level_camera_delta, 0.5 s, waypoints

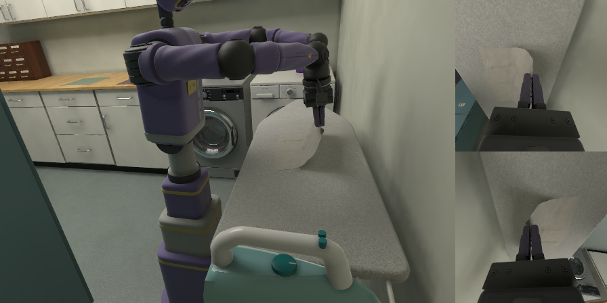R 227 281 729, 12 99 1, -99 12 5, 2. L 301 280 977, 9 100 -1, 95 -9 -29, 2. Camera 1307, -4 43 90, 100 9 0

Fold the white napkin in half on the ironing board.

R478564506499500508498 L479563507501499506503
